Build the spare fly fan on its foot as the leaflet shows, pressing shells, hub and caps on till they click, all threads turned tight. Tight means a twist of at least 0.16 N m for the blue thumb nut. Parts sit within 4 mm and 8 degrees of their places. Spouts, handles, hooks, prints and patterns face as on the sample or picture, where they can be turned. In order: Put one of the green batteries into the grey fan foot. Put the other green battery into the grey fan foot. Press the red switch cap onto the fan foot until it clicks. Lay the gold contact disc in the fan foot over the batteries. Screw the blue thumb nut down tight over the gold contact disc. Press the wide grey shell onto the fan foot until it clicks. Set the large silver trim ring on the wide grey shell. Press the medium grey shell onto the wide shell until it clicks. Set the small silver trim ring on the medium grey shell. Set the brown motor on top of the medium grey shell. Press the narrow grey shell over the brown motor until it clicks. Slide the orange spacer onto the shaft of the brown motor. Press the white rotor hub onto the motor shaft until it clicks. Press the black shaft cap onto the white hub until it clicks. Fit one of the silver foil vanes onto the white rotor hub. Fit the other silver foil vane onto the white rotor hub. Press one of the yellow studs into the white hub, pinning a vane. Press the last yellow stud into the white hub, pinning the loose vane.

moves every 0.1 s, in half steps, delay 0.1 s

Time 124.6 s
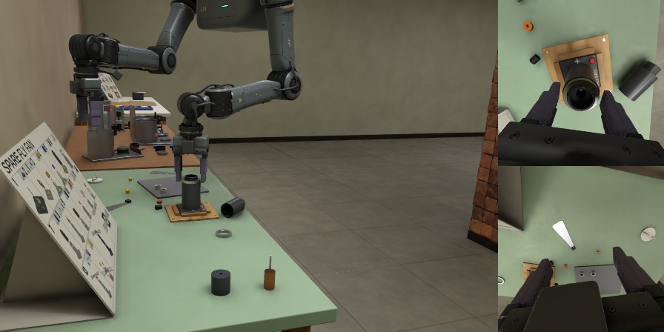C513 R383545571500600500439500579094e420498653 L460583556500600500600500491061e529514611

hold
L500494500
L500488500
L500480500
L504472501499500503500
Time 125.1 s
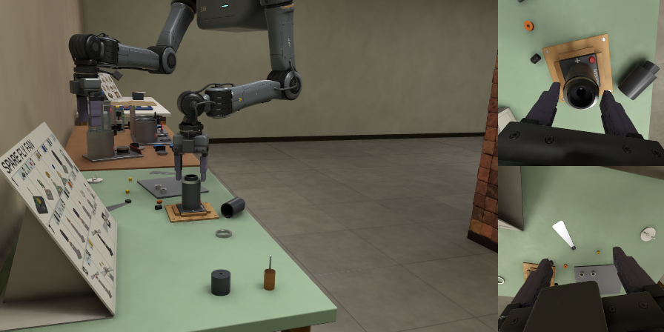C513 R383545571500600500439500579094e420498653 L460581556500600500600500491061e528514612

L516468499494502506500
L533472497488506513500
L552482492478510521500e598474519
L567494491471512525500e652450493
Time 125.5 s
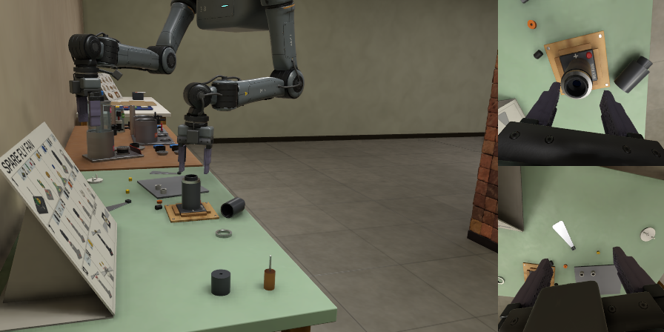C513 R383545571500600500439500579094e420498653 L465575555492599492599507488061e540511617

L579504489464516531500e685420472
L580514491461516535500e670400477
L576528493459516533500e620408503
L571538490456514530500
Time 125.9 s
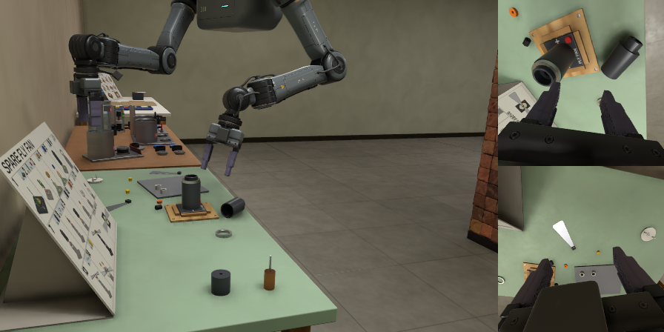C513 R384545571500600500439500579094e420498653 L482576553468590469593524473061e574493614

L559540492461512526500
L546538492467510520500
L530530494476506515500
L516520499484502510500
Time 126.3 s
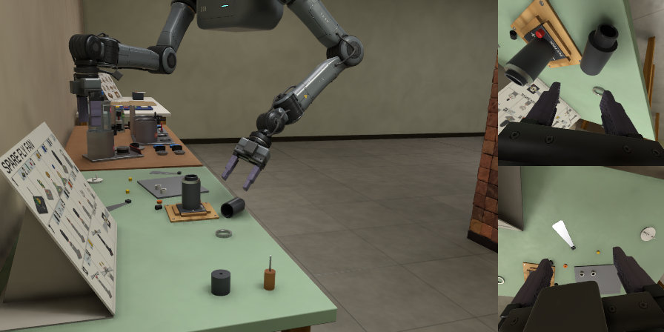C513 R383545571500600500439500579094e420498653 L493585551450571451585531458061e578487618

L506510500
L502504499498500501500
hold
hold
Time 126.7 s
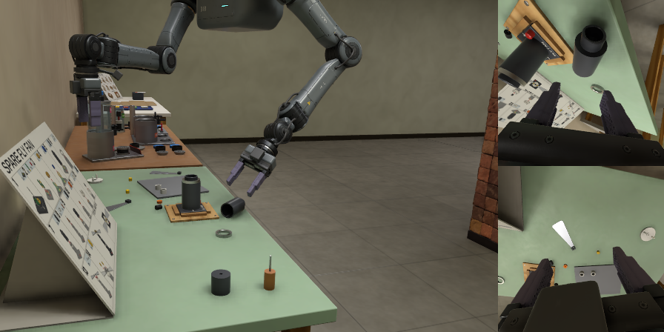C513 R383545571500600500439500579094e420498653 L495586551447567448584531455061e577488619

L498510501
L494520502
L489536506
L484550508
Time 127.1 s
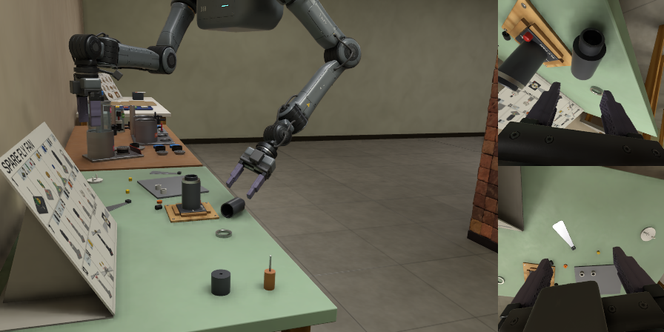C513 R383545571500600500439500579094e420498653 L494590552447567448584531455061e574491619

L484550508
L487542506
L493528505
L497516503
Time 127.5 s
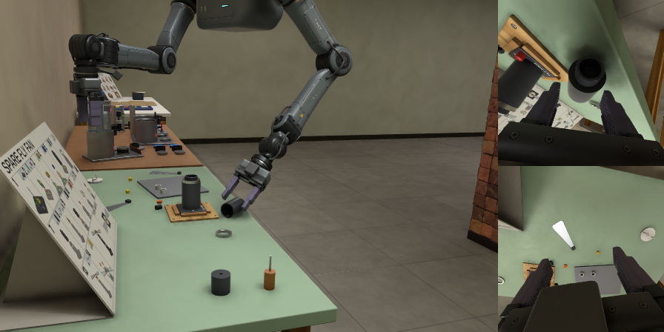C513 R383545571500600500439500579094e420498653 L491600553447567448584531455061e568496618

hold
hold
hold
L500500500500500500460
L500500500500500500460
